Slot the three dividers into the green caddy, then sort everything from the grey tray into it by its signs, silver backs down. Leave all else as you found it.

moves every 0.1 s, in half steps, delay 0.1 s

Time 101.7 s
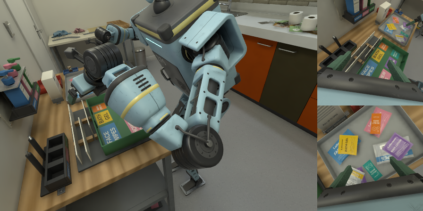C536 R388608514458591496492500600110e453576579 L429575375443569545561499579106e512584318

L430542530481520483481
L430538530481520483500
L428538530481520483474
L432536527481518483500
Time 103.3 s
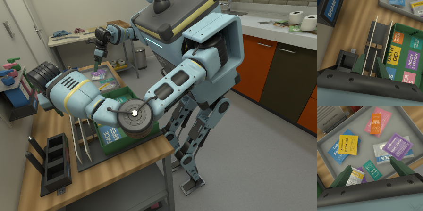C536 R388608514458591496492500600110e453576579 L397603385478590537586500551032e478578340

L496530494499504502500
L499514497
L500504500500500500497
L500500500500500500497
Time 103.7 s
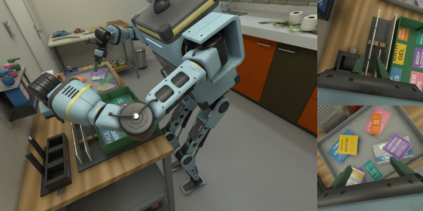C536 R388608514458591496492500600110e453576579 L396609383478590538588501548032e478581340

hold
L500500500
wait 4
L500514500501500498491
L500530500499500497489
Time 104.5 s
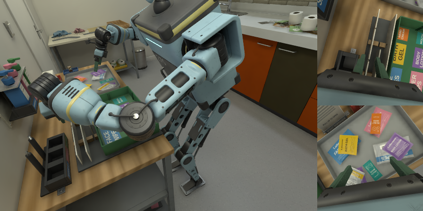C536 R388608514458591496492500600110e453576579 L396609383478590538588501548029e478581340

L500542500
L500546500
L500542500
L500530500
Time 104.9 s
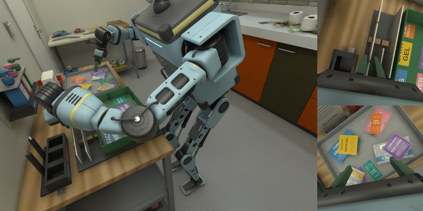C536 R388608514458591496492500600110e453576579 L396619383479590537588500548018e479584341

L502516501
hold
hold
L498500499500500500482
hold
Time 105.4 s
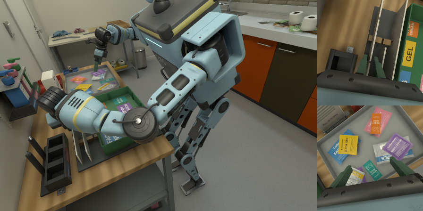C536 R388608514458591496492500600110e453576579 L396622383479590537588500548018e480586342

hold
hold
hold
hold
L500480500
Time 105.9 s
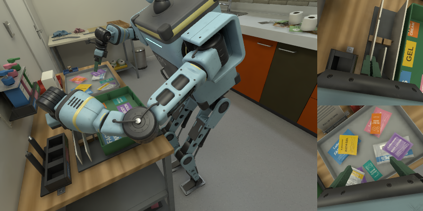C536 R388608514458591496492500600110e453576579 L396622383479590537588500548004e480586342

L500456500
L500430500
L505418504
L530432515
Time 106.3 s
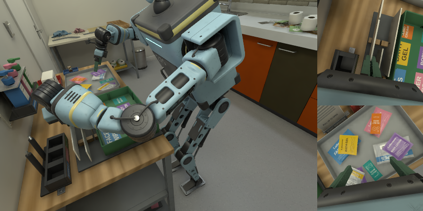C536 R388608514458591496492500600110e453576579 L396613383479590537588500548004e479582341

L559458530e522508479
L579482539
R500500500 L587494545
L588500547
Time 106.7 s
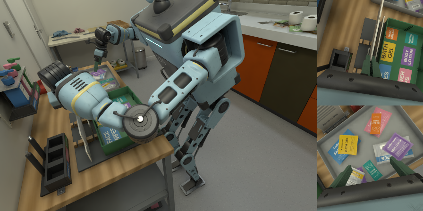C536 R388608514458591496492501600110e453576579 L407602389479590537588501548004e482582337

L588502547
L588502547
L588500547
L580502542
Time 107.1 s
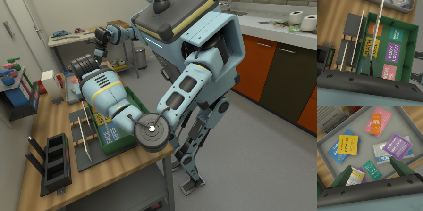C536 R388608514458591496492501600110e453576579 L426602400479590537588501548004e489586333

L568506534
L541512522
L516516509
L503512503
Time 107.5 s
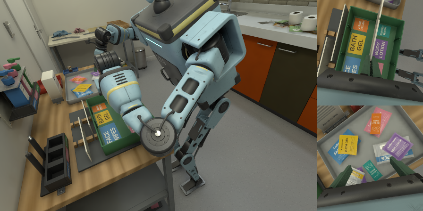C536 R388608514458591496492501600110e453576579 L441603407479590537588500548004e493589332

L500504500
hold
hold
hold
L501504498498500499500
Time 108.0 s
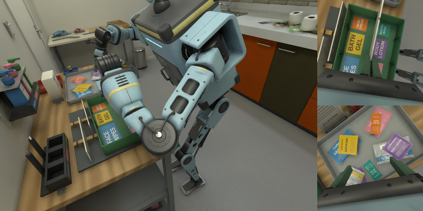C536 R388608514458591496492500600110e453576579 L441605407480591537588500548004e493590332

L499508497495500498500
L499508497
L500506500
L498506499
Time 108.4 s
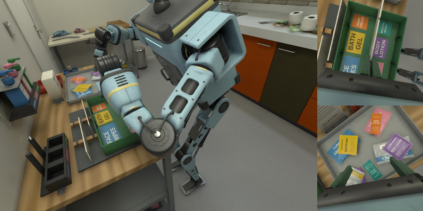C536 R388608514458591496492500600110e453576579 L441607407481592535588500548004e493590332

L498504499
L500504500
L502504501
L504502502
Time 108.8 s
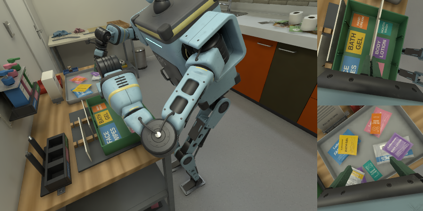C536 R388608514458591496492500600110e453576579 L441608407481592535588500548004e493591332

L504502502
L498502504
L496502505
L497502503
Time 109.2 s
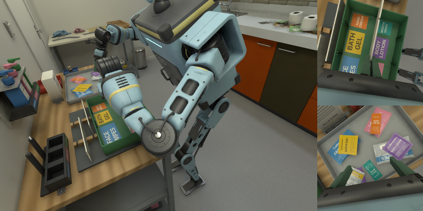C536 R388608514458591496492500600110e453576579 L441608407481592535588500548004e493591332

L498502499502500501500
L498504499504500502500
L498506499
L500506500502498501500
